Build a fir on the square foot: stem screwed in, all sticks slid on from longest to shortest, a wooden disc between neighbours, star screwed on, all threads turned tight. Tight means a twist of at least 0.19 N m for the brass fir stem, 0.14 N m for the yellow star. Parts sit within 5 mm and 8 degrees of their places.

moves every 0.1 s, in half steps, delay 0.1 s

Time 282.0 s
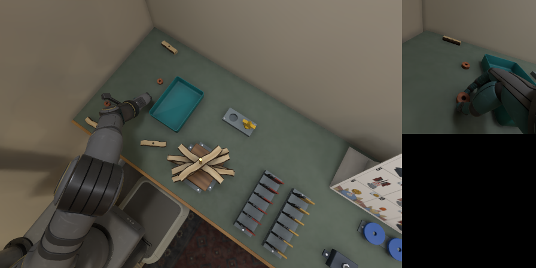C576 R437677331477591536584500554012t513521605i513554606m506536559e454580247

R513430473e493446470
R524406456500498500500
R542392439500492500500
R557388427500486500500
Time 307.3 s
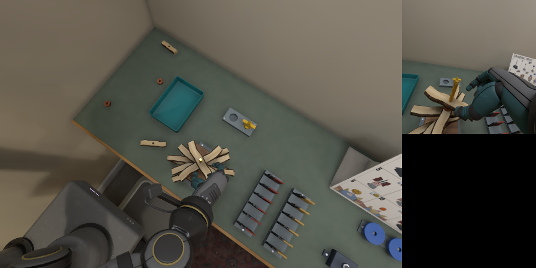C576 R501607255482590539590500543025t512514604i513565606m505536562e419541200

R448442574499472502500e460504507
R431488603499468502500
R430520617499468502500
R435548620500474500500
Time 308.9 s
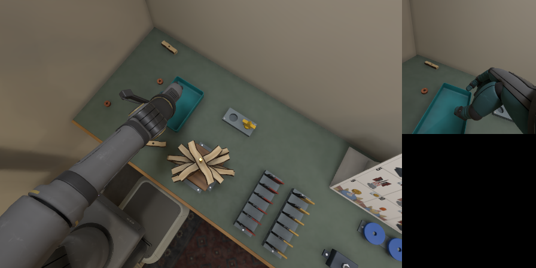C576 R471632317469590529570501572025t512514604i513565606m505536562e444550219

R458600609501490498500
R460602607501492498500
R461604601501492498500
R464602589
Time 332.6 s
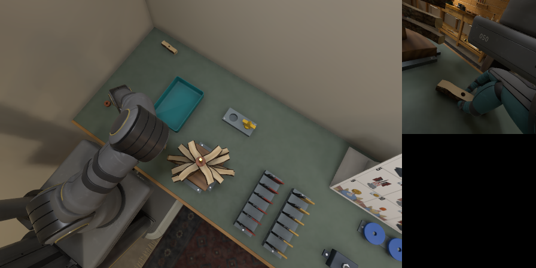C576 R448677284541590489475499403008t513525604i513553605m505536559e469583272

Ri501493498
Rm500500497
hold
R500496500
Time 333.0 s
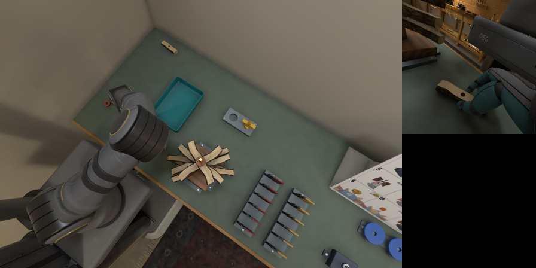C576 R448677284541590489475499403009t513524604i513553605m505537556e469583272

R496480502e503492492
R491456506t501508498m500501499e499480487
R479424515500504500500
R470402524500510500500
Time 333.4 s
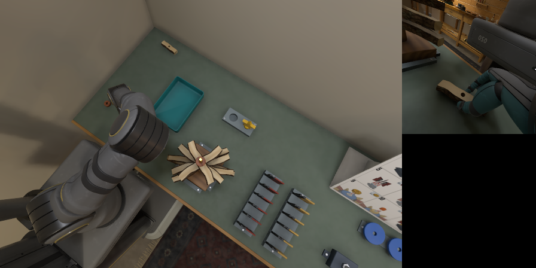C576 R448675285541590489475500403009t513523605i513553605m505537554e469582271

R477404528500524500500
R493418529500536500500t501510497i502491497
R509434527500548500500t501511497i502490497
R516444527500552500500t501513496i502488496m500500499
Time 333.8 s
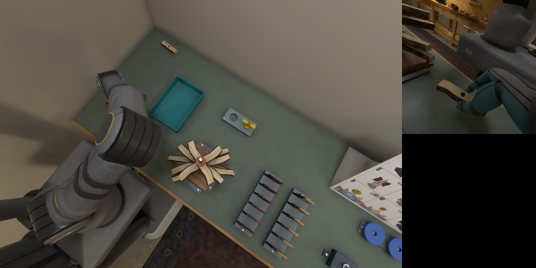C576 R444661288540590485466500406009t513524604i513553605m505538553e467575268

R520448527500554500500t501514496i502486496
R521450526500554500500t501509498i501491498
R521450526500556500500t501506498i501494498
R521450526500556500500
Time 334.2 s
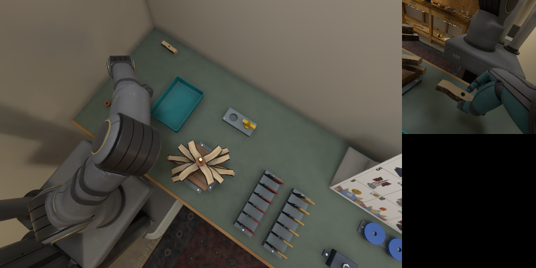C576 R446653292535590475441500419008t513524604i513553605m505538553e468572264

R521450526500556500500m500500501e511494476
R523452524500554500500i500493498
R521456523500550500500
R520460520500544500500
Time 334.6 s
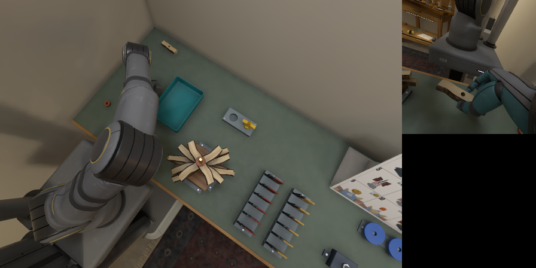C576 R449645296526590466420500440009t513524604i513553605m505537553e469571260

R515468517500536500500
R511476512500526500500
hold
hold
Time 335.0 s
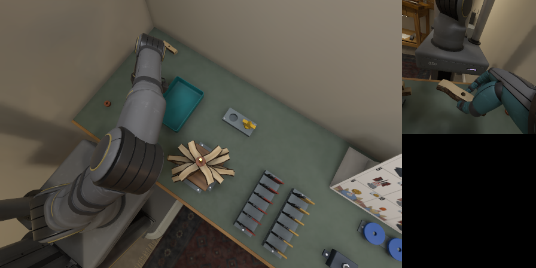C576 R451640299518590461409500459009t514524604i513553605m505537553e469569258

hold
hold
B499499500
B494494500
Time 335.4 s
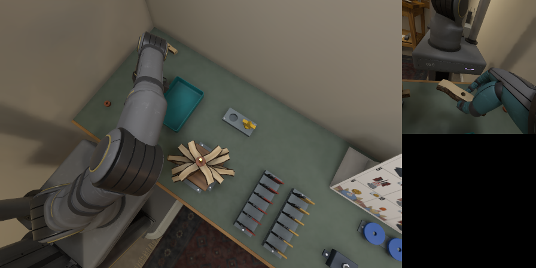C576 R452639299517590461408500461009t514524604i513553605m505537553e469569258

B484485500
B472475500
B463467500
B458461499
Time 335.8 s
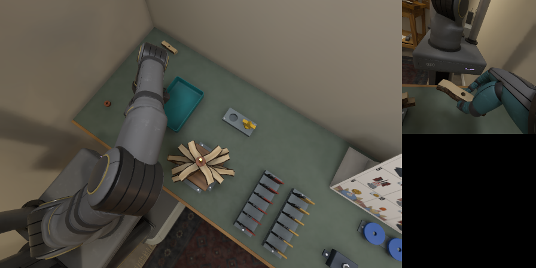C576 R452639289517590460408501461009t514524604i513553605m505537553e470569250

B457458499
B459461500
B465468500
B474478500
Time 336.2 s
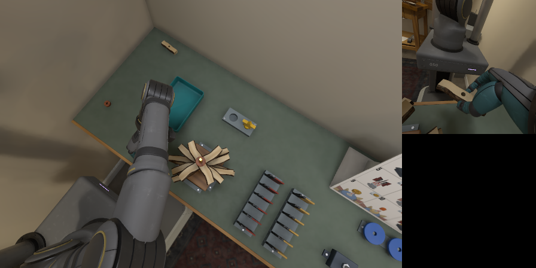C576 R457638264517590461408500461009t514524604i513553605m505537553e475569224

B486488500
hold
hold
hold
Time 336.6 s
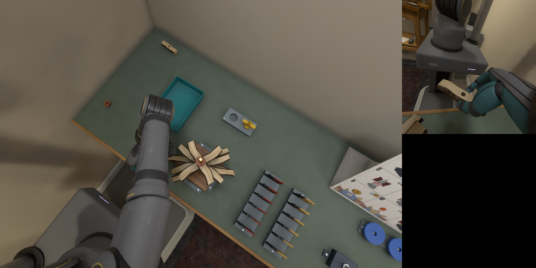C576 R457639258517590461408500461009t514524604i513553605m505537553e476569215

Rt499506499
hold
hold
R503500499
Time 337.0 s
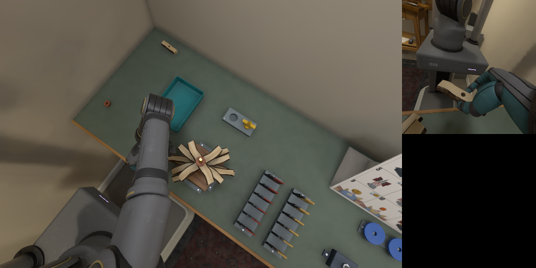C576 R457639258517590461408500461009t513524604i513553605m505537553e476569215

R504492500500508500500
R509480504500516500500
R516464508500528500500t501507498
R520452513500536500500
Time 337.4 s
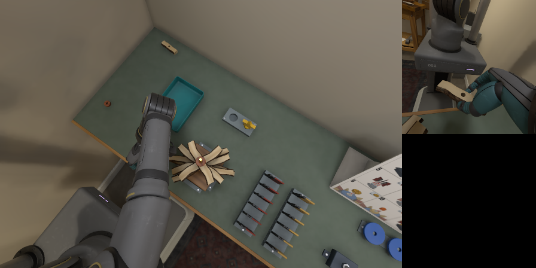C576 R458637259515590460406500466009t512524604i513553605m505537553e476569214

R525440516502544501500
R527434517501548503500
R529430518501552503500
R529430518499552502500
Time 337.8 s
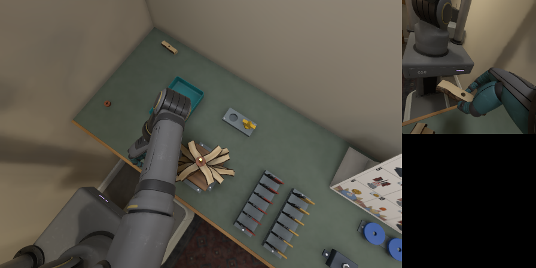C576 R461627261505591458401500488009t513524604i513553605m505537553e475566211

R530430517500552500500
R530430517500552500500t501508498i501491498
R530430517500554500500t501507499i501493498
R529430518499554502500
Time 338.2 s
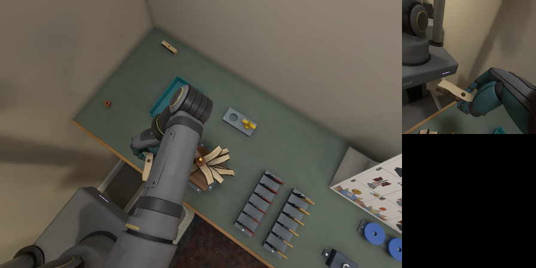C576 R464616264494591458401500516009t513524604i513553605m505537553e473563208

R530430519499554502500
R531430518502552501500
R532434516502552501500
R534438514502552501500
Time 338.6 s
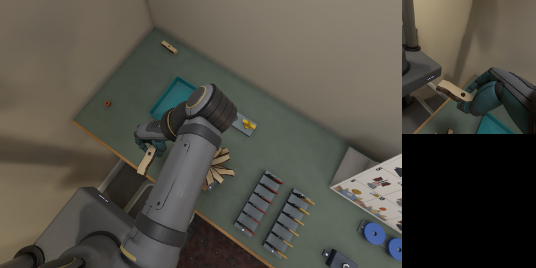C576 R468605267482591462410500543009t513524604i513553605m505537553e471560205

R535444513500552500500
R537448512500552500500
R538454510500554500500
R541458510500554500500
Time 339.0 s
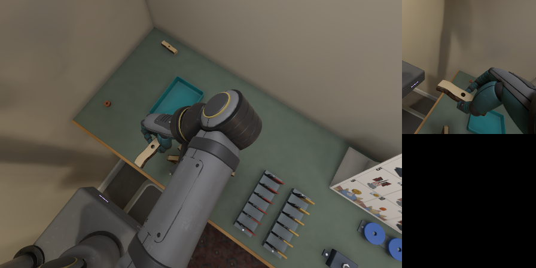C576 R473596270472591469425500566009t513524604i513553605m505537553e469557202

R542462508499554502500
R545466508500552500500
R546472506500552500500
R550476504500552500500
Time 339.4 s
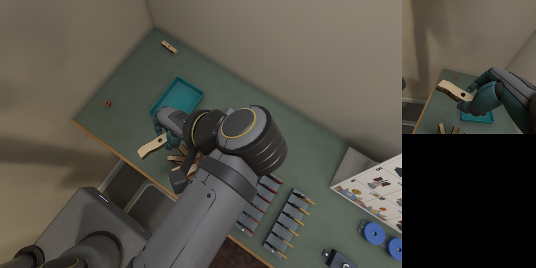C576 R479590271464590477447500585009t513524604i513553605m505537553e467555199

R570496495502546501500
R591516487502540501500
R602538478502526501500
R598548473500514500500
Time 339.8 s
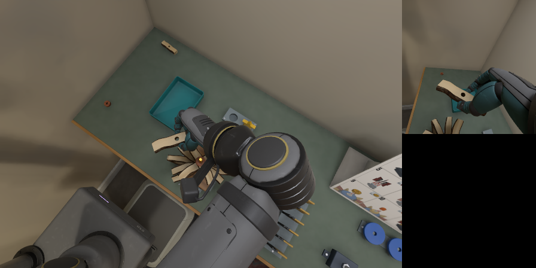C576 R489589271459590487469499595009t513524604i513553605m505537553e466554196

R579546477
R557536482
R535524489t502507498
hold
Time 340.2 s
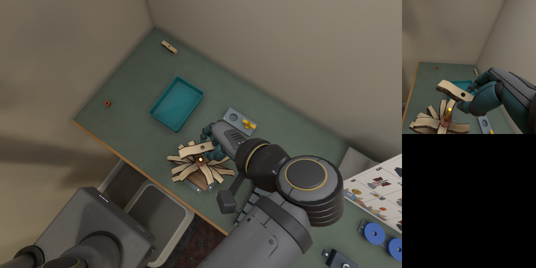C576 R500595268459590489473500596009t513524604i513553605m505537553e472560196

hold
hold
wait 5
R507502500
hold
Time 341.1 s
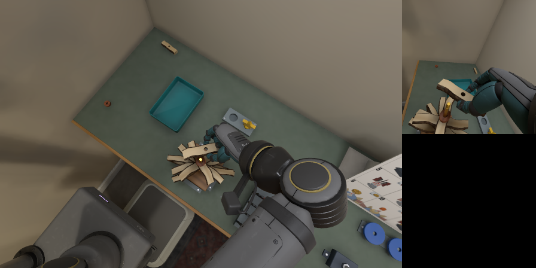C576 R502596267459591489473500596009t514524604i513553605m505537553e473561197

hold
hold
Rt499507498
hold
hold
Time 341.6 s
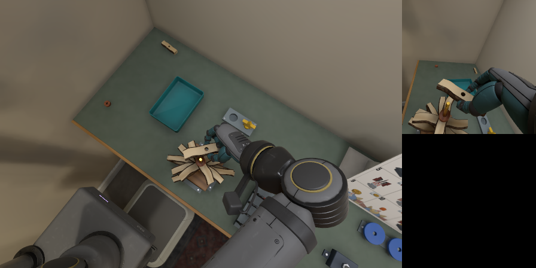C576 R502597267459591489473500596009t514524604i513553605m505537553e474561197

R498500492e486486489
R493502481
R488502474
R487506472
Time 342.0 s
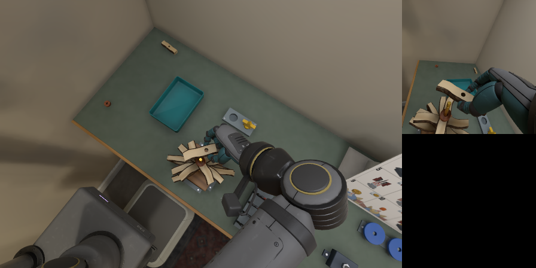C576 R501596266459591489473500596009t513524604i513553605m505537553e473561195

R490508479
R495510485
R500512493
R502512497
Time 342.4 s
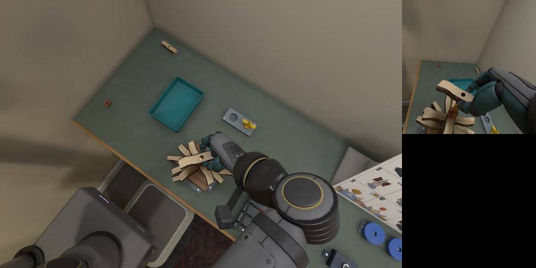C576 R499597263459591489473500596009t513524604i513553605m505537553e471558192

R503514499
R503512499
hold
R503506499
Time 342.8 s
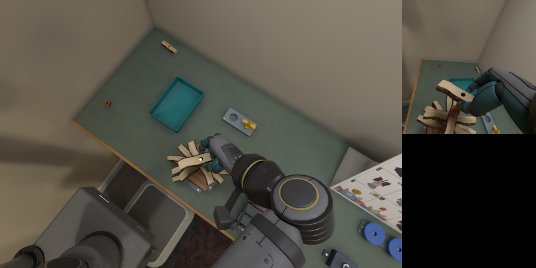C576 R499599262459591489473500596009t513524604i513553605m505537553e471558192

hold
hold
hold
R504508500t502507499
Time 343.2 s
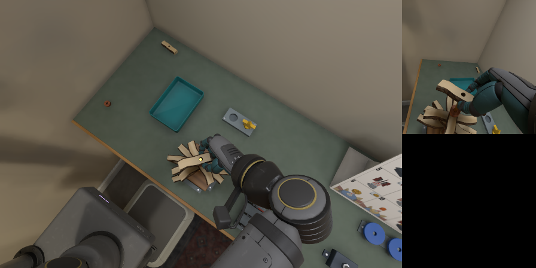C576 R499600262459591489473500596009t513524604i513553605m505537553e471558191

R504514500
R504520500
R504520500
hold
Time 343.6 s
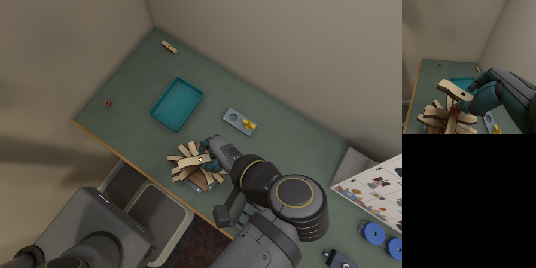C576 R499601262459590489473500596009t514524605i513553605m505537553e471558191

hold
hold
hold
R503520499
R503536499
